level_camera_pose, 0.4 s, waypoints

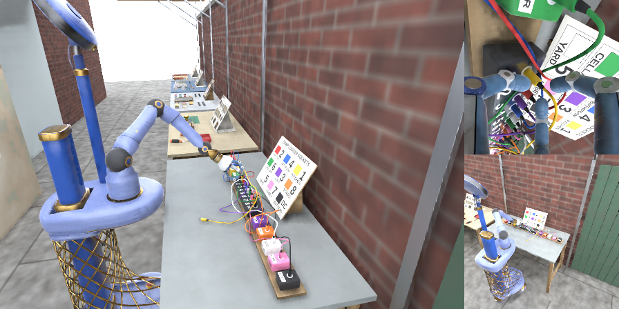R 40 691 1380, 78 62 -5, 62 -78 -1, 27, tips 0 -24 133, 18 10 133, -18 10 133. Base. Camera 1618, -1 38 92, 100 2 0
R510673595578562495562422499027t500500500i500500500m500500500 B500500500

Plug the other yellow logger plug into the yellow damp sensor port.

R502660590584552487546418466025t500503500
